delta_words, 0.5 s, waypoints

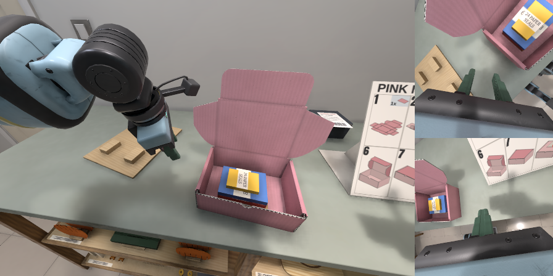R 386 195 115, -15 87 46, 96 23 -13, 0. L -82 233 275, 15 93 33, 26 29 -92, 40. Base. Camera 375, 0 60 80, 100 0 0

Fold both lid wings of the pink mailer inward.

R right 0 tipaway 0 L left 43 up 6 away 6 tipaway 3 ccw 7 B500500500
